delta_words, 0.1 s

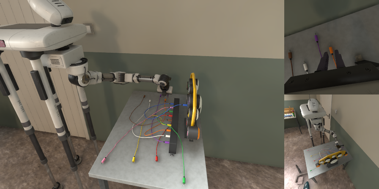R 168 708 1178, 14 87 47, 95 0 -30, 22. Base. Camera 1517, -2 50 86, 100 3 0

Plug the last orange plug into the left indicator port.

R left 2 down 3 away 6 ccw 1 B500500500
